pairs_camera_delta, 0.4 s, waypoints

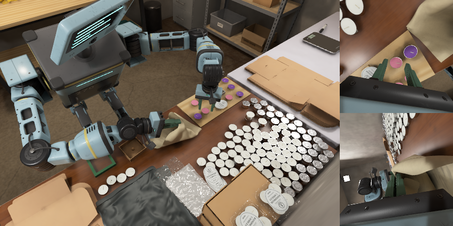R 31 40 867, 92 -8 38, -22 70 68, 3. L 172 -26 997, 1 65 76, -97 -16 15, 46. Base. Camera 789, -2 -65 -76

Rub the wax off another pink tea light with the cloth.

R: position x=+0 y=+0 z=+0 rotation rx=+0.0 ry=+0.0 rz=+0.1 grip=+1 | L: position x=+0 y=+6 z=+8 rotation rx=+0.0 ry=+0.4 rz=+0.5
